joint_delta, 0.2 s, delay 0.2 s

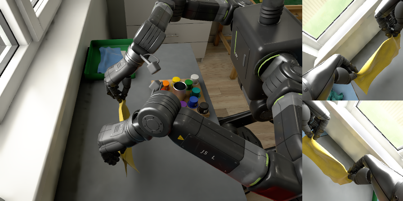R joints 114 -10 -86 65 68 -78 62, 568 192 180, 0 1 -100, 96 29 1, 0, tips 16 41 125, 24 51 126, 5 51 126, -13 47 122, -28 49 109. L joints 115 73 -86 99 85 -70 19, 555 385 178, 0 0 -100, -99 16 0, 0, tips 16 -42 125, 26 -51 126, 4 -50 126, -13 -47 121, -28 -49 109. Torso joints 152. Base. Camera 476 671 687, -1 -67 -74, -100 1 0

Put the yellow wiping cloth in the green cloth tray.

R514574513575517481497501t502531485i494483492m500491496r500500500l500501500 L520454509522486466569500t503471486i493516493m501509495r500500500l500500500 B500500500
